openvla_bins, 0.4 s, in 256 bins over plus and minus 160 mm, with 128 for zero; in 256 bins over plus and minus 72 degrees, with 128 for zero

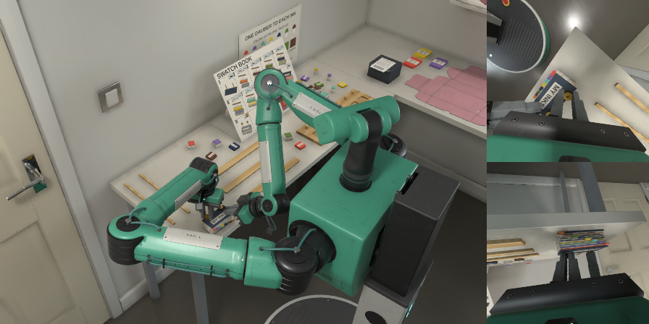R -50 165 1593, -72 16 67, -47 60 -65, 4. L -122 180 1577, 1 74 68, -96 -18 21, 16. Base. Camera 2055, 0 -74 -68

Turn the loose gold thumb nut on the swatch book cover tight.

128 128 128 128 128 128 16 128 129 128 128 128 128 72 128 128 128
